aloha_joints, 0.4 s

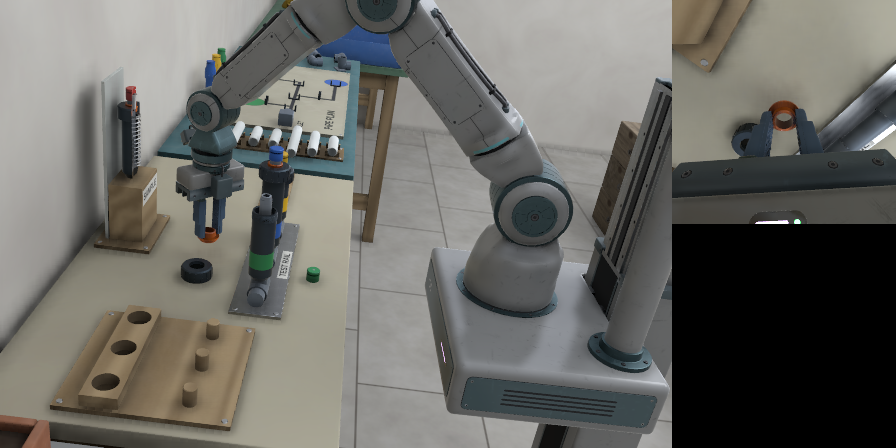R joints 6 39 -12 99 11 43 24, 572 -132 875, 0 0 -100, -73 -68 0, 25. Torso joints 504. Camera 390 1003 1469, -3 -90 -44, -99 -2 12
[0.098, 0.674, -0.209, 1.735, 0.191, 0.753, 0.422, 0.23, 0.504]

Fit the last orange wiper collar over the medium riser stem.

[0.090, 0.484, -0.171, 1.752, 0.105, 0.919, 0.259, 0.16, 0.504]
